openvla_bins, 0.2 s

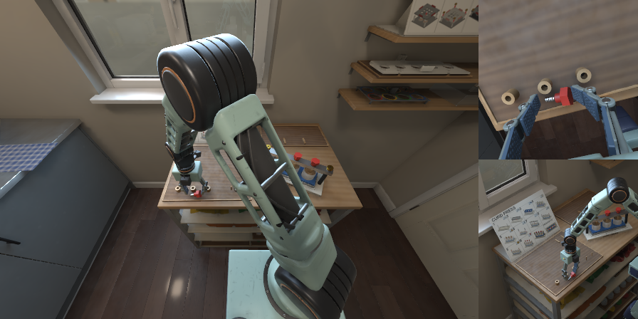R -199 142 724, -3 64 76, 100 4 0, 72. Base. Camera 1561, 0 -65 -76

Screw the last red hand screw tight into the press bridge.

131 123 121 127 132 125 119 128 128 128
